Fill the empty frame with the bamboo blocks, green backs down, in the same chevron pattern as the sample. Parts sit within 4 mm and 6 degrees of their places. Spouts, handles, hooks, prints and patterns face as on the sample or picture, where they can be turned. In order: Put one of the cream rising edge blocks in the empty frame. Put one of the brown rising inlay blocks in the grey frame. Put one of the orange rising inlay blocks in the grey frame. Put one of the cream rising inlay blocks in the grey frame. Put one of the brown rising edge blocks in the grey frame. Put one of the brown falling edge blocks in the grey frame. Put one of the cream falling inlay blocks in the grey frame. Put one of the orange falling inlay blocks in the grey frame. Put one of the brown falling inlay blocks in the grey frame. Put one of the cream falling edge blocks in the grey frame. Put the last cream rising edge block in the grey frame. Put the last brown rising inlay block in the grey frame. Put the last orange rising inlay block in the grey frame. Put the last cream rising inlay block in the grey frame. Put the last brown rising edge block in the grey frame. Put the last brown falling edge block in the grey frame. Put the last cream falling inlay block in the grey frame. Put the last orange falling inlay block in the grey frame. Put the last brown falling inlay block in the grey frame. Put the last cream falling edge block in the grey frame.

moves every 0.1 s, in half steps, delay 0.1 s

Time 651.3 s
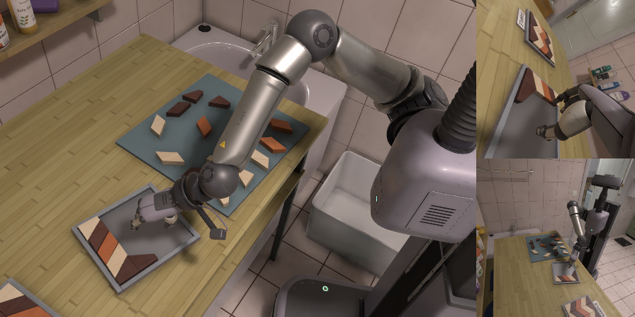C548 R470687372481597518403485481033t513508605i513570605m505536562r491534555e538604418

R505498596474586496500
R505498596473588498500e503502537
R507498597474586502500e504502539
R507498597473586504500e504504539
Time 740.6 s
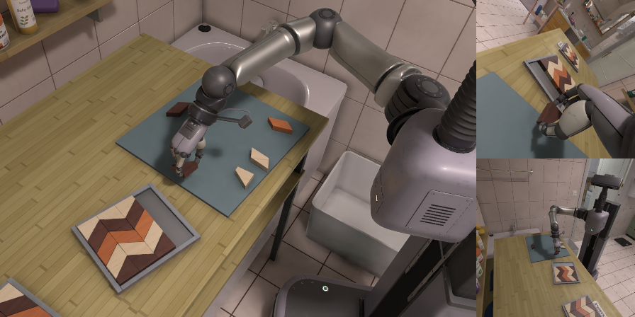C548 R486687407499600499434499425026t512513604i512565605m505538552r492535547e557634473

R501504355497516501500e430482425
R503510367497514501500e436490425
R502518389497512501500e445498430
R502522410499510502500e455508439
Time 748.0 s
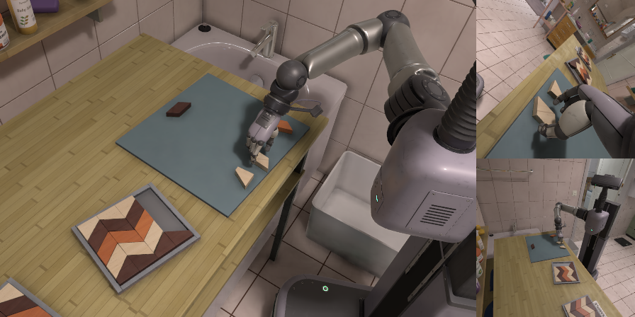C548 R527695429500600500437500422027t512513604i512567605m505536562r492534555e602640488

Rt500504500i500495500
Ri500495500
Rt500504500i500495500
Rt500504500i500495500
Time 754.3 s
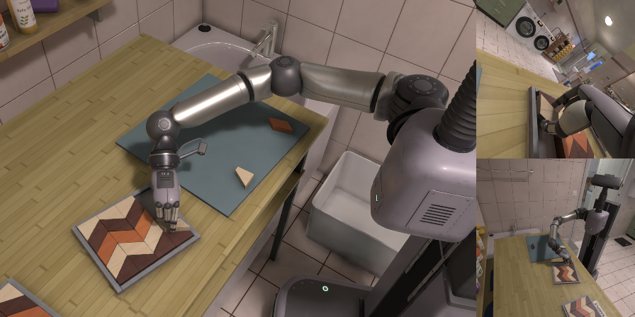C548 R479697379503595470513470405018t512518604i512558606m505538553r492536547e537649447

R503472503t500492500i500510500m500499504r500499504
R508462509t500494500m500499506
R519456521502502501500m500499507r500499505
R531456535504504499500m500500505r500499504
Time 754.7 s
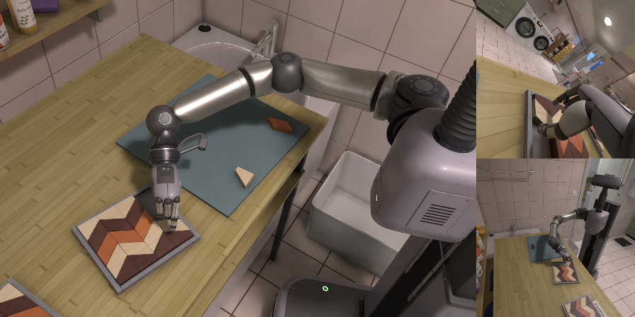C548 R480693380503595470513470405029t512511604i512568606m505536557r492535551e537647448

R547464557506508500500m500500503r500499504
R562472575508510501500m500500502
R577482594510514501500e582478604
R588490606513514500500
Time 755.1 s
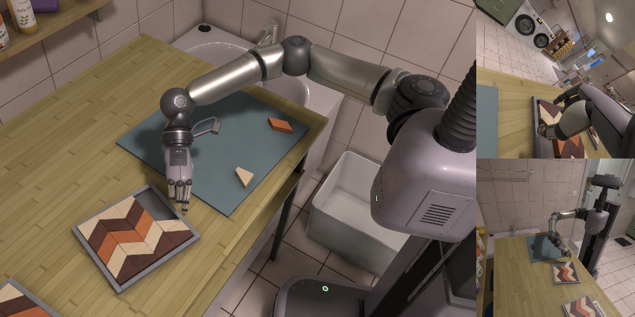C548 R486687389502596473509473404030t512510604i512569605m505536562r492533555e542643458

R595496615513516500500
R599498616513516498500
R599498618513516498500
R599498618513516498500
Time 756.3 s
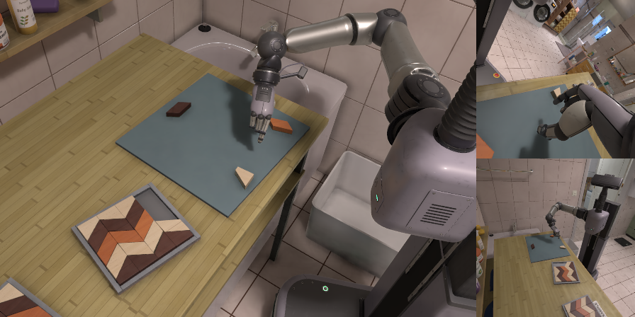C548 R529687444498600494482493402030t512510604i512569605m505536562r492533555e600639488

R568524583509512497500
R554526566508508496500
R539526548505506497500
R526522531505504497500
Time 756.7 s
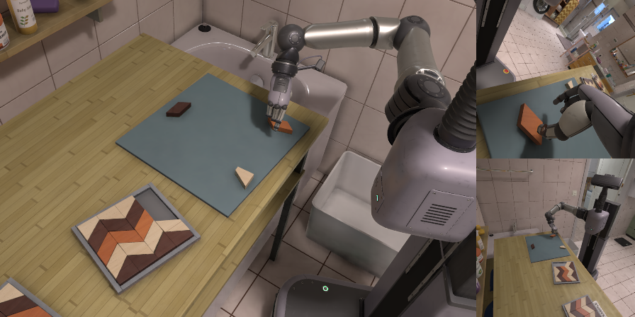C548 R540691457499600498476498403030t512510604i512569605m505536562r492533555e615641486

R515516518
hold
hold
hold
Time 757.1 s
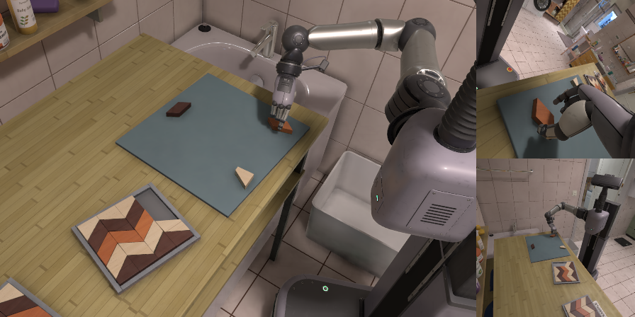C548 R543693460500600500475500403030t512510604i512569605m505536562r492533555e618642485

hold
hold
hold
R497498497
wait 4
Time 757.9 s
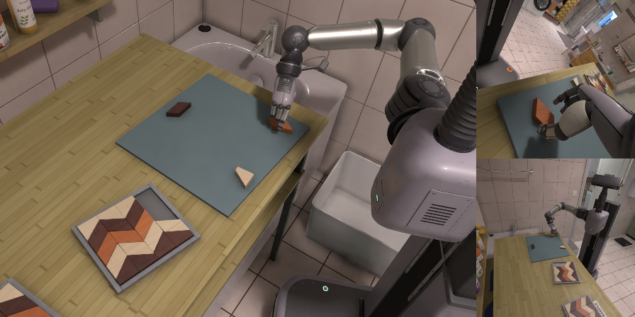C548 R542693460500600500475500403030t512510604i512569605m505536562r492533555e618642485

R498512499t500505500i500495500
R496522501
R496526501t500505500i500495500
R497520501t500504500i500494500
R498512499t500504500i500494500
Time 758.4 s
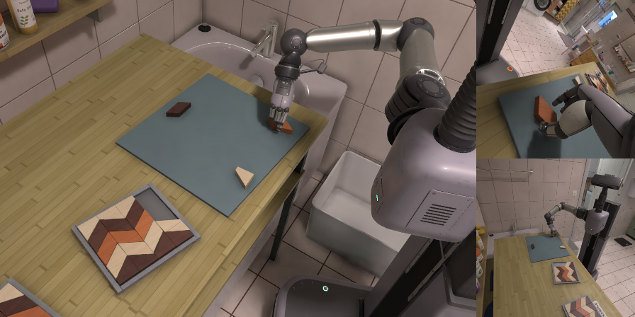C548 R542697460500600500475500403021t512516604i512563606m505536562r492533555e617642485

Rt500504500i500494500
Rt500504500i500494500
R498498499t500504500i500494500
R500488500t501501500i501496499
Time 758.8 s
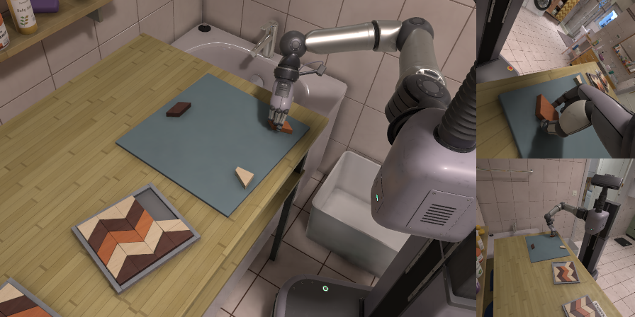C548 R542697460500600500475500403016t512519605i512558606m505536562r492533555e617642485

R499478497t501506499i502493498m500500499r500500499
R497464495500502500500t501511498i502489497m500500497r500500497
R494456492500506500500t500512497i501489497
R487454483502516501500t501513497i501488497m500500497
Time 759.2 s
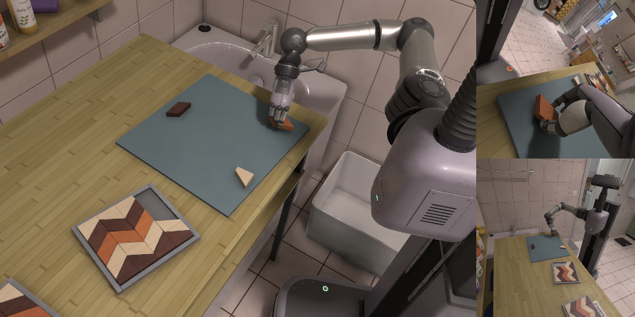C548 R541693460500600500474500403015t513519605i513556605m505536560r492533553e618642485

R477458474503526499500m500500497r500500498
R463468459504542499500r500500498
R451478444505556497500m500500497r500500498
R438488432508570496500
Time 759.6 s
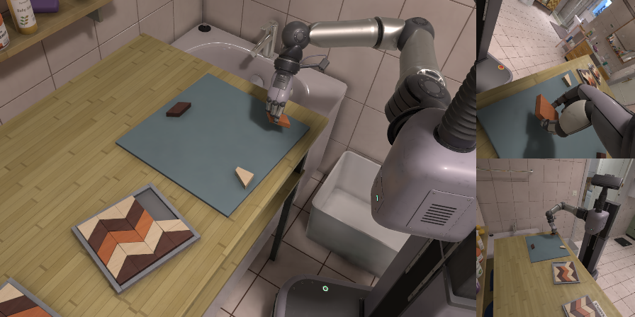C548 R537688455501600502457502410014t513519604i513556606m505536556r492533551e617642485

R430492423508580496500m500500497r500500498
R426496417506586494500
R423498414506590494500
R421498412504590493500m500501499r500501499
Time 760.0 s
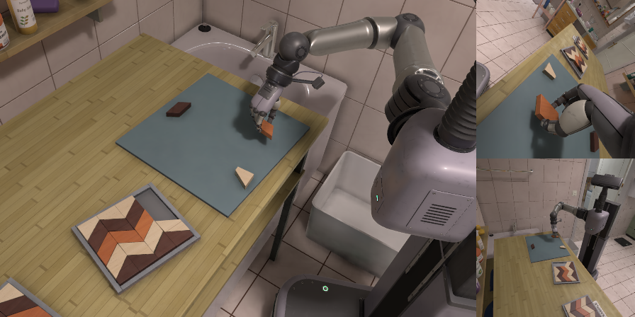C548 R528687446506600505428508431014t513519604i513556606m505536554r492533549e611640487

R419498411504592495500e367486501
R419496413502592494500e356490491
R420498415502592494500
R420498415500592494500m500501500r500501499
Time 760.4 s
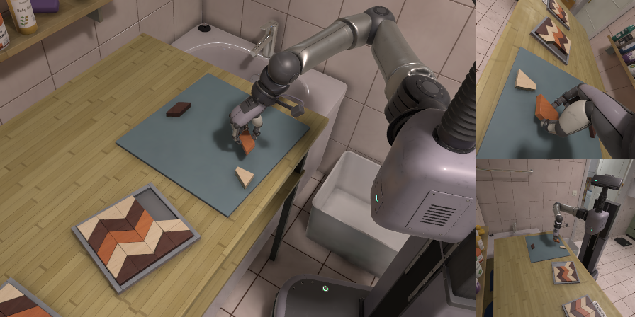C548 R515687431514599503404514477015t513519604i513556606m505537553r492534548e587637486

R420498415501592492500
R421498413499594491500
R423498414499592491500e348488411
R423498414498592493500e363494403
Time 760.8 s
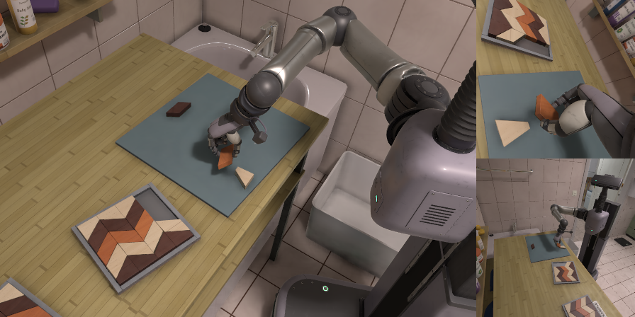C548 R504687420518598497403519518015t513520604i513556606m505538553r492535547e568636480

R425498415496592492500e376500395
R424498417496592494500e391502389
R426498415494592494500e400504380
R426500415494590494500e412508375
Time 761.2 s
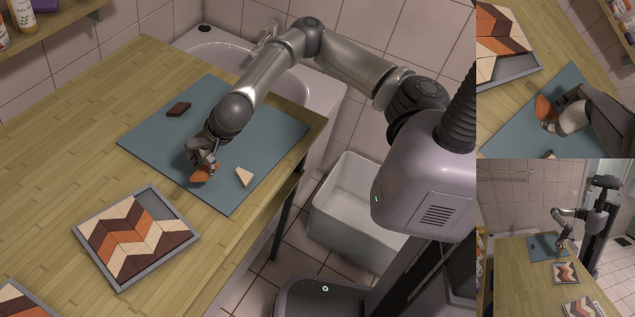C548 R491687406518597484428524565015t513520604i513556606m505538553r492535547e544635460

R428498416493590496500e427508375
R435502422493584496500e439506377
R441506430492576498500e453498386
R451512442494564498500e468498404
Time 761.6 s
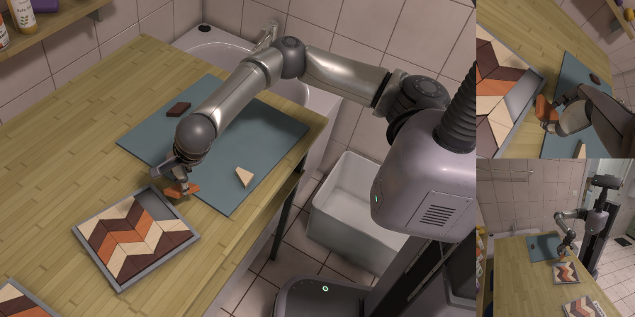C548 R481688395512596475459528587015t513520604i513556606m505538553r492535547e535636446

R460518454494550500500
R471522465496536501500
R480520477497524501500
R490514486
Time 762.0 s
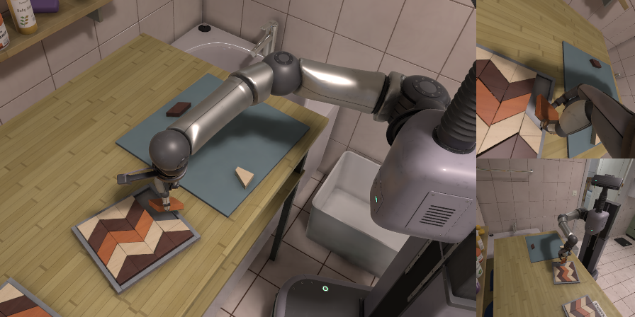C548 R475690388506595470484531594015t513520604i513556606m505538553r492535547e531636432

hold
hold
hold
hold
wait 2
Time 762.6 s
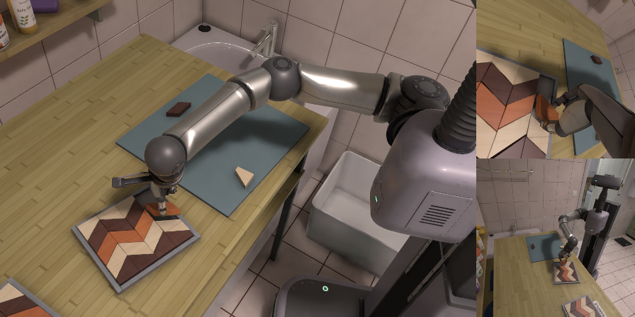C548 R474692387504595469487531594015t513520604i513556606m505538553r492535547e530637429

R504498501
hold
hold
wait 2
R502508501500502500500
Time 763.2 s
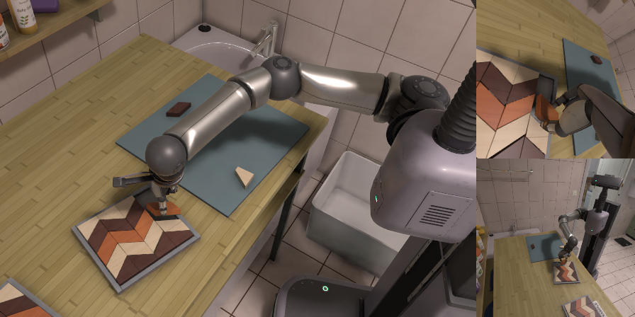C548 R474692387504595469487531594015t513520604i513556606m505538553r492535547e530637430

R500516500
R497518501
R494512500
R494508498
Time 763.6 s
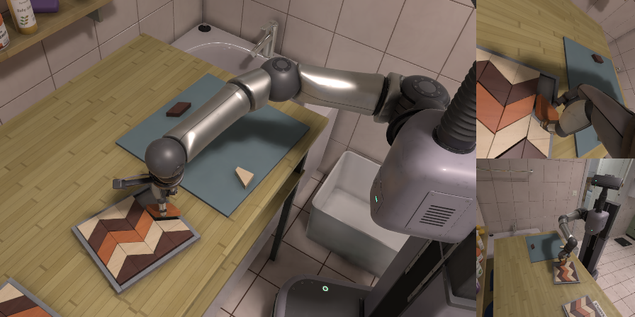C548 R474694387504595469488531594015t513520604i513556606m505538553r492535547e530638430

R496508499
R501510498
R503512499
R503512497
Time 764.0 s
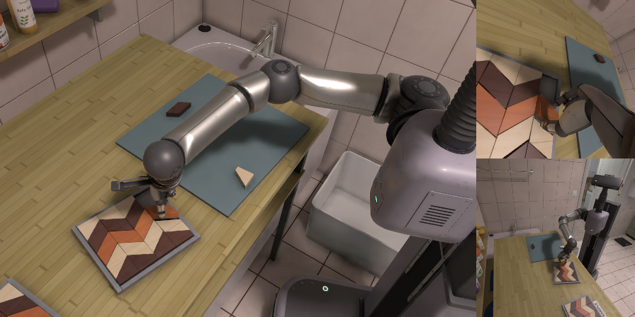C548 R473696387504595469488531594015t513520604i513556606m505538553r492535547e530639429

R505508497
R503504497
R503502497
hold
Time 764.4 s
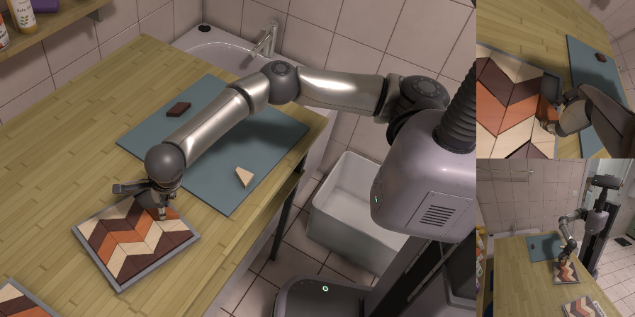C548 R473697387504595469488531594015t513520604i513556606m505538553r492535547e530639429

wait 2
Rt500509498i501491498r500501500
R503496497t500503499i500497499r500501500
Rt500499500i500501500r500499500
R501494496t500498500i500502500r500499500
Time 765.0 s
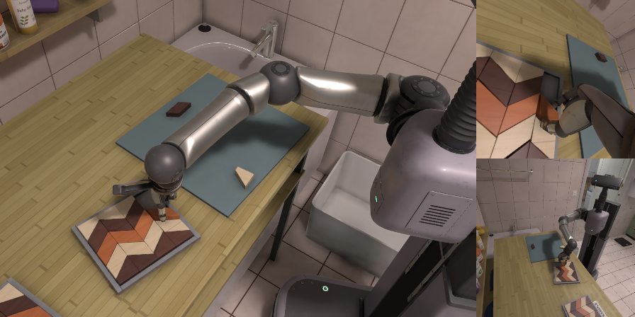C548 R473697387504595469488531594016t512519604i512557606m505538553r492536547e530639429

R501488498t500497500i500503500
R501482503t500496500i500504500
R502470507t500491500i500510500m500499504r500499504
R502462513500496500500t500494500m500498506e505486518
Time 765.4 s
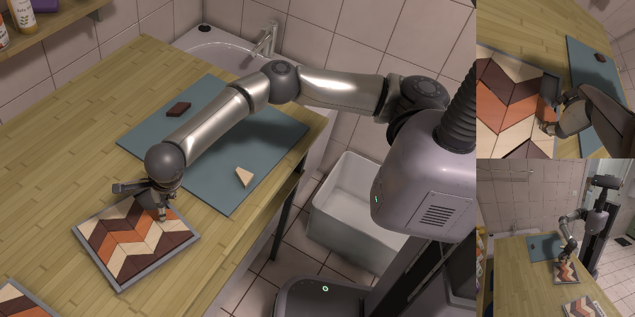C548 R473696387504595469488531594022t512515604i512561606m505538553r492535547e530639429

R502456526502492501500m500499506r500499505e505482525
R502458540504486501500m500500505r500500505e507482536
R502464566508480502500m500500504e514480555
R501470587510474503500r500500502e523480573
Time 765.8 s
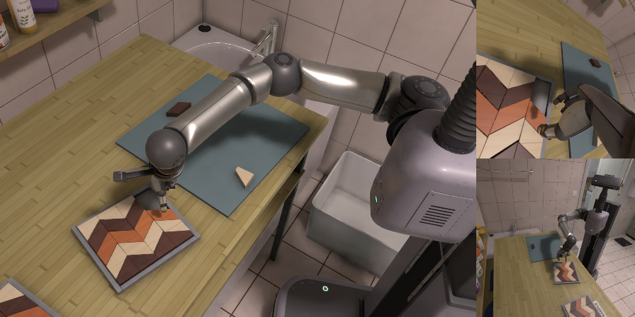C548 R474690391505595470484530594030t512510604i512568606m505537560r492534554e531636432

R502480610511468504500e531482588
R504490625514462502500e539484594
R503494633515458505500e546488599
R504498638515456505500e554490599
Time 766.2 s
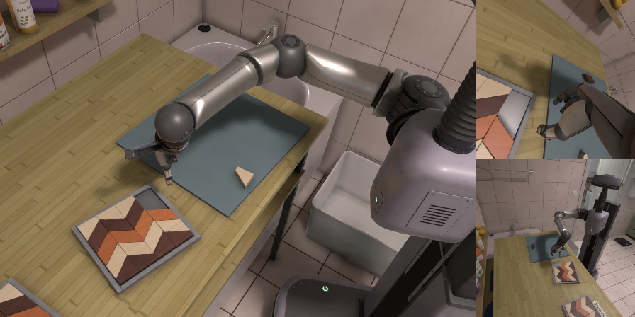C548 R474687407508597477468524592030t512510604i512568606m505536562r492534555e534633444

R505496640515456507500e559492597
R505498640515456507500e565494592
R505498640514458509500e574498591
R505498640514458509500e574502583
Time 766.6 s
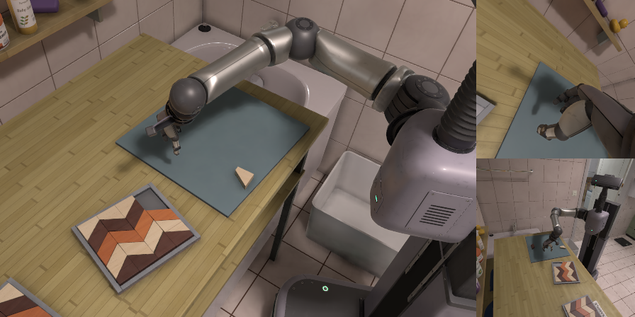C548 R474687432508599488444515582030t512510604i512569606m505536562r492534555e546632462

R505500640513458511500
R506504638513458511500
R506510630511460512500
R506516618510462509500
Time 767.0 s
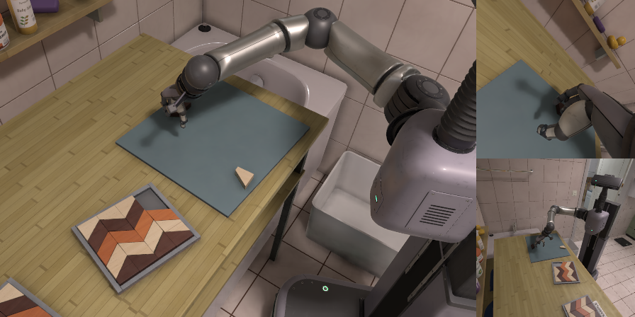C548 R474688454505600495427507568030t512510604i512569606m505536562r492534555e557633473

R506524599508468509500
R505526577506476508500
R503526556504482506500
R503522537
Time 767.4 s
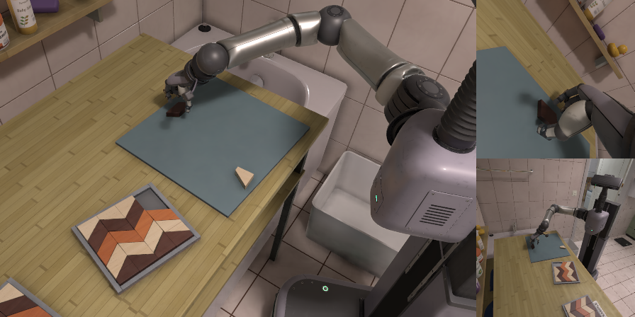C548 R475691466501600499418502558030t512510604i512569606m505536562r492534555e564634478

R502514520
R501508509
hold
hold
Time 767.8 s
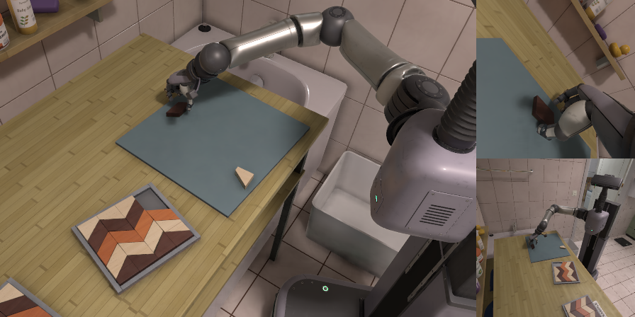C548 R475693470501600500416501555030t512510604i512569606m505536562r492534555e566635479

hold
R498508499502498501500t500505500i500496500e498510499
R496518499i500495500e496514499
R496522499t500505500
R498520499t500504500i500494500
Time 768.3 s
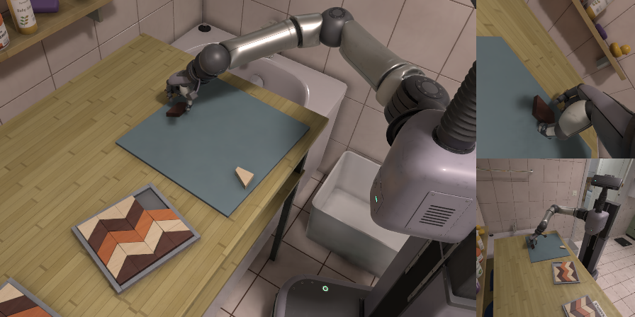C548 R475695470500600500416500554026t512513604i512566606m505536562r492534555e566636479

R501512498499500502500t500504500i500494500
Rt500504500i500493500
Rt500504500i500493500
R501498498t500504500i500493500
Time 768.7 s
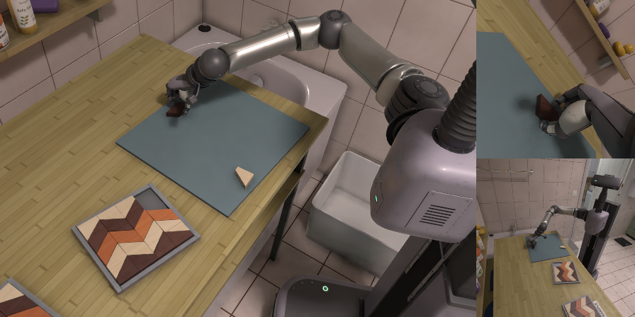C548 R474697470500600500416500554017t512518604i512558606m505536562r492534555e566637479

R501488498t500501500i500496499
R501476498t500506499i501493498m500500499r500500499
R500462494t501511497i502489496m500500497r500500497
R500454487501504498500t501513497i502489497
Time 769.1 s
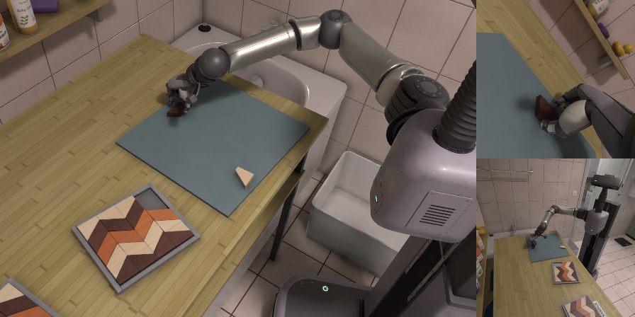C548 R474696470500600500416500554016t512518605i512555606m505536562r492534555e566637479

R498452472499508497500t501514497i502488497m500500497
R496458453497514495500m500500497r500500498
R494468427494522492500t501513498r500500498
R491478403492530491500t501512497m500500497r500500498e440486459
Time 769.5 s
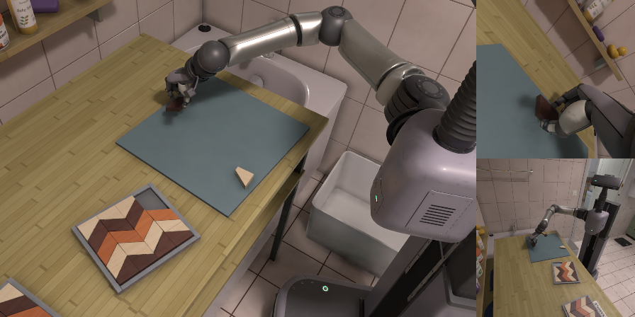C548 R474690467501600500418501557015t512519604i513556606m506537558r492534552e565634478

R491486379491540489500e429492448
R487492364489544488500m500500497r500500498e418496434
R488496353487548487500e409498418
R488500349487550487500e412500409
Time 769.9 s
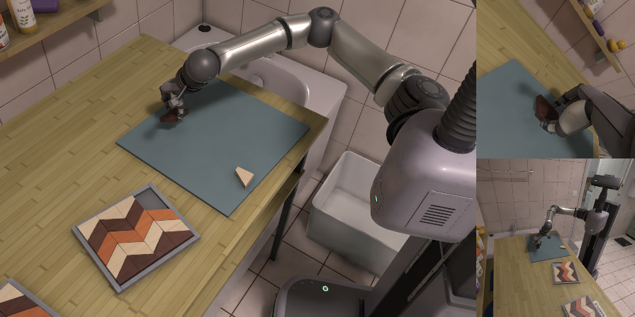C548 R472687449506600493432509572014t512519604i513556606m506537554r492534549e551632468

R488498347487550489500m500501499r500501499e416502402
R489498345486550491500e422506395
R491498346483550493500
R490500348483550493500r500501499
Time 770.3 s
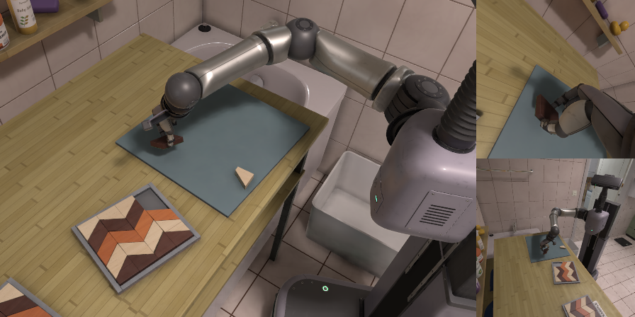C548 R471687429509599485451517585015t512519604i513556606m506537553r492535548e542633457

R492500357483546494500
R494504370485542495500e461514399
R495512391489534496500e470518410
R497520413490528497500e481524429
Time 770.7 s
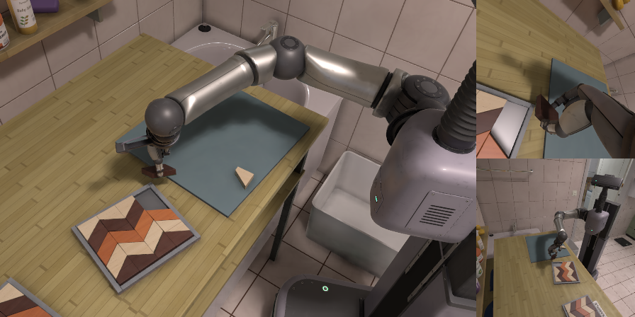C548 R469687406507596475474526593015t512519604i513556606m506538553r492536547e533634441

R497522438494520500500
R499522458494514500500
hold
R502508488
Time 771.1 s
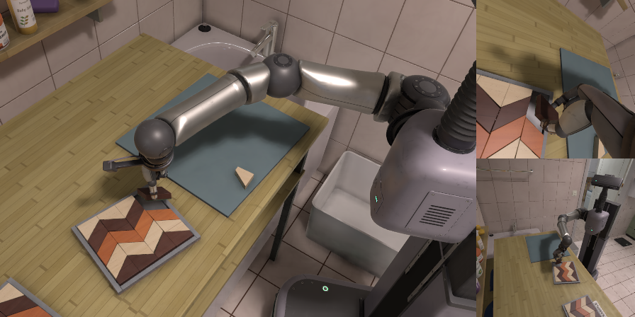C548 R468691395505595470486531594015t512519604i513556606m506538553r492536547e530637431

hold
hold
hold
R500508500502502501500
R499516502
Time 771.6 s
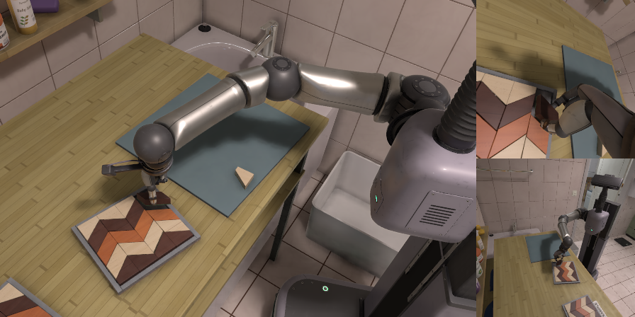C548 R468692393504595469488532594015t512519604i513556606m506538553r492536547e530638430

R497516503503502499500
R496512501
R496508499
R499508497
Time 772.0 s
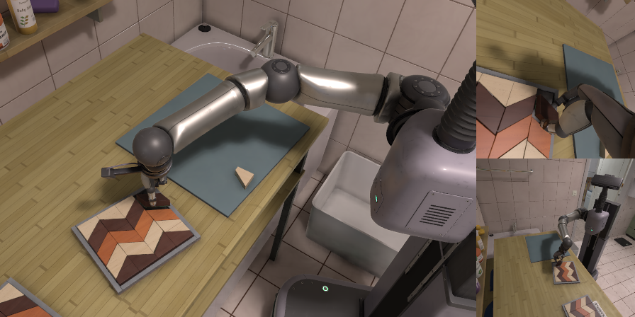C548 R467694394504595470489531594015t512519604i513556606m506538553r492536547e530639428

R501510498t502512497
R503512499
R503512499
hold
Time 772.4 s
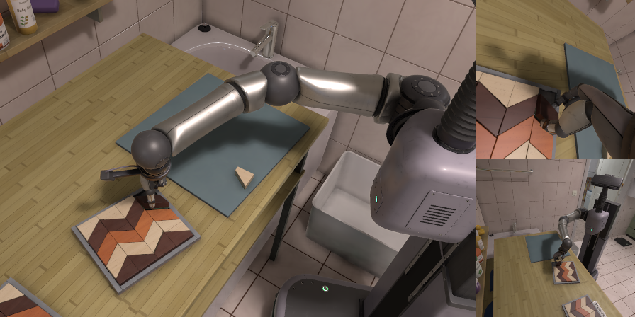C548 R467696394504595470489531595015t513519604i513556606m506538553r492536547e530640428

R503504499
R503502499
hold
hold
